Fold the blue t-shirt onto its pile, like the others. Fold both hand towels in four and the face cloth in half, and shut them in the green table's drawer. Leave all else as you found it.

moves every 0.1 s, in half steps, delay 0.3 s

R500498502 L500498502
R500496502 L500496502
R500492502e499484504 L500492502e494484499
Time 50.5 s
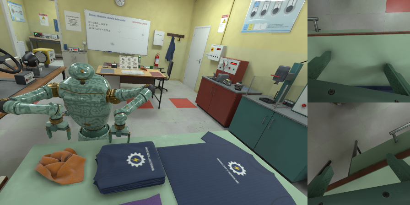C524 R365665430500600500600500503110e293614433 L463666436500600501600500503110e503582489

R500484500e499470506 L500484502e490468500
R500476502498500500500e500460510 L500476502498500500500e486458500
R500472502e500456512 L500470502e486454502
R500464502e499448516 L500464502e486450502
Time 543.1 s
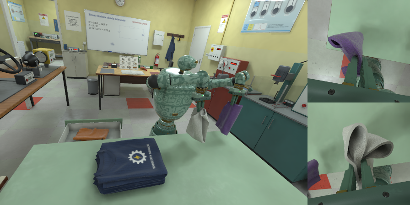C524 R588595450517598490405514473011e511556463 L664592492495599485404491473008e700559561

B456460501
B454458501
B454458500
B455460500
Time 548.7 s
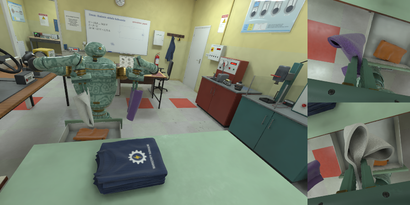C524 R398594460517598490405514472011e319556473 L474592503496599484404491472008e508559573

hold
hold
hold
hold
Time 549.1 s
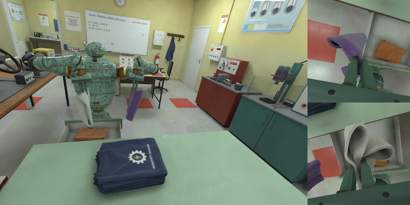C524 R398594460517598490405514472011e319556473 L474592503496599484404491472008e508559573

hold
hold
hold
hold
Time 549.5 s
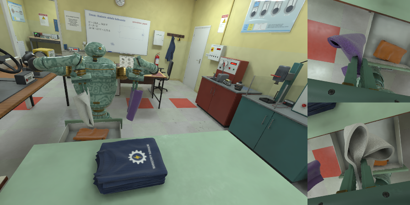C524 R398594460517598490405514472011e319556473 L474592503496599484404491472008e508559573

hold
hold
hold
hold
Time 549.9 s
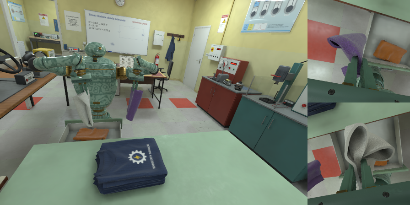C524 R398594460517598490405514472011e319556473 L474592503496599484404491472008e508559573

hold
hold
R515500509
R532500516500498500500
R553502521500498498500
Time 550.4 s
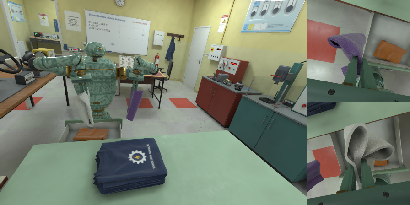C524 R398594460517598490405514472011e319556473 L474592503496599484404491472008e508559573

R565506525500498498500
R566510528498498498500
R564514527499496496500
R561516525
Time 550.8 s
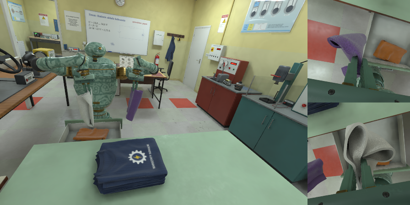C524 R404595462518598491405514471011e325556473 L474592503496599484404491472008e508559573

R559518522500496498500
R557522520
R555528520498498498500
R554540519499498496500
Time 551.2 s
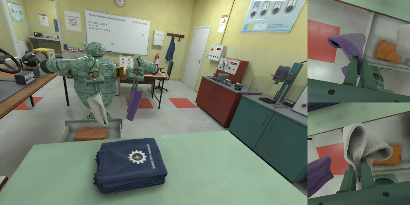C524 R418598467519598491406516469011e337558475 L474592503496599484404491472008e508559573

R552548517499496496500
R546556514
R539560511498496498500
R525562506496498497500
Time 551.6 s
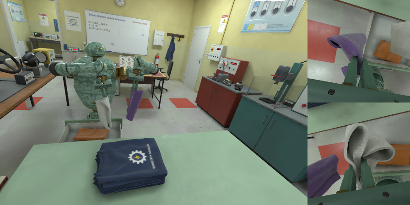C524 R430604471521597491407517467011e348562478 L474592503496599484404491472008e508559573

R514560502494500497500
R506562499492500497500
R506564499492500497500
R505568497493502495500
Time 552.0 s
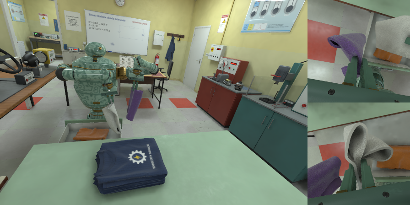C524 R439617473522597491408518465011e355569480 L474592503496599484404491472008e508559573

R505568497493502495500
R501558496492502497500
R500542498e498534500
R500520500496500497500e498522500
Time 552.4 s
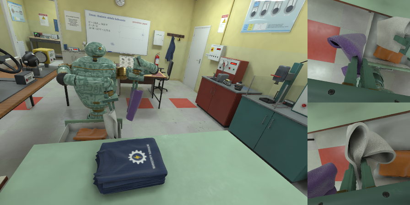C524 R440631473524596486408518465011e355578479 L474592503496599484404491472008e508559573

hold
hold
R498500502
hold
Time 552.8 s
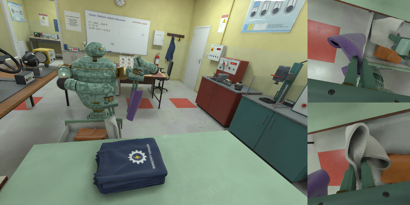C524 R441641472526595482408519465011e354585479 L474592503495599484404491472008e508560573

hold
hold
hold
hold
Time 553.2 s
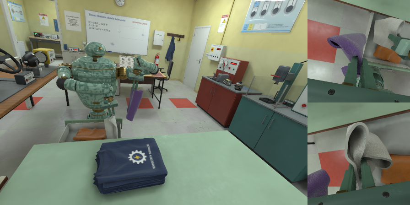C524 R441641472527595482408519465011e354585479 L474592503496599484404491472008e508559573

hold
hold
hold
hold
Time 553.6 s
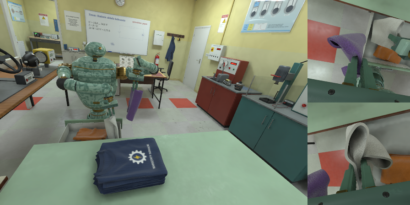C524 R441641472527595482408519465011e354585479 L474592503496599484404491472008e508559573

hold
hold
hold
hold
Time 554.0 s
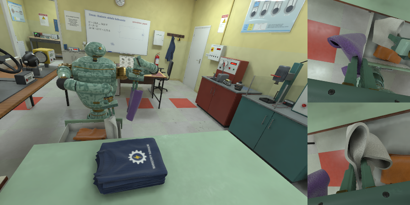C524 R441641472527595482408519465011e354585479 L474592503496599484404491472008e508559573

hold
hold
hold
hold
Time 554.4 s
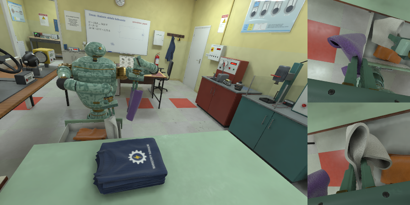C524 R441641472527595482408519465011e354585479 L474592503496599484404491472008e508559573

hold
hold
hold
hold
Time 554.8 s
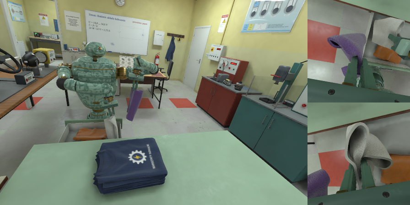C524 R441641472527595482408519465011e354585479 L474592503496599484404491472008e508559573

hold
hold
hold
hold
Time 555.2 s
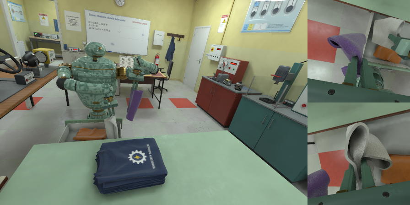C524 R441641472527595482408519465011e354585479 L474592503496599484404491472008e508559573

hold
hold
hold
hold
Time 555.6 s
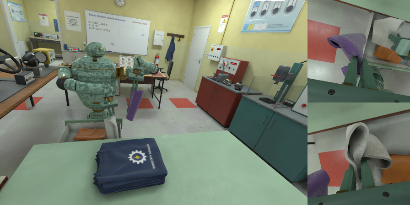C524 R441641472527595482408519465011e354585479 L474592503496599484404491472008e508559573

hold
hold
hold
hold
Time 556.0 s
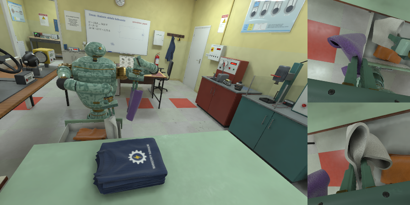C524 R441641472527595482408519465011e354585479 L474592503496599484404491472008e508559573

hold
hold
hold
R499504492494502499500
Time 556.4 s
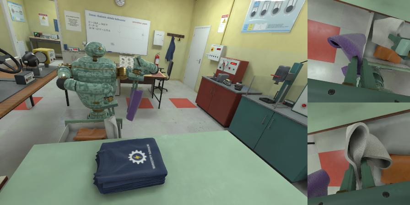C524 R441641472527595482408519465011e354585479 L474592503496599484404491472008e508559573

R497510481489506496500
R492522478489506494500
R485532479493504495500
R479540482499504496500
R474544487503502494500
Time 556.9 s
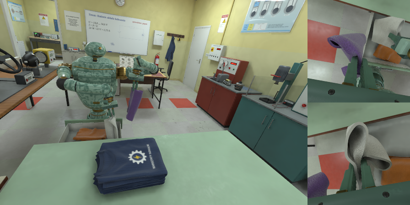C524 R440642471527594478408519466011e354585479 L474592503496599484404491472008e508559573

R468544488505502495500
R466540488507500495500
R464536486507500495500
R464536486507500495500
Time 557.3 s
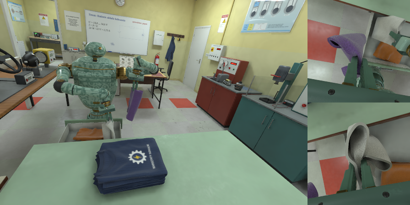C524 R436650467530592476408522468011e348591477 L474592503495599484404491472008e508559573

R462536485507500495500
R462534487507500495500
R462534487505500495500
R462534485505500497500
